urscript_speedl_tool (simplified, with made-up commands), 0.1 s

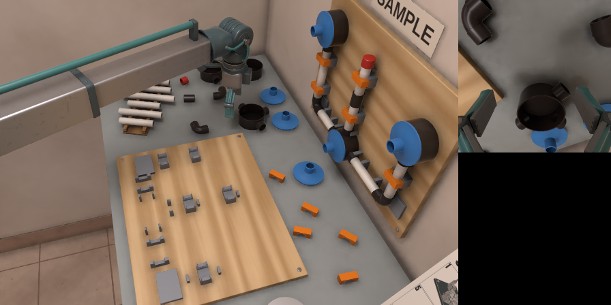R 21 753 916, 0 100 0, 21 0 98, 96. Base. Camera 1662, 1 72 69, 100 -1 0

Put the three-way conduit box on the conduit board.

speedl(in_tool([-0.155, 0.025, -0.014, 0.01, -0.39, 0.01]), a=5)
rq_move(0)
set_base([0.000, 0.000, 0.00])
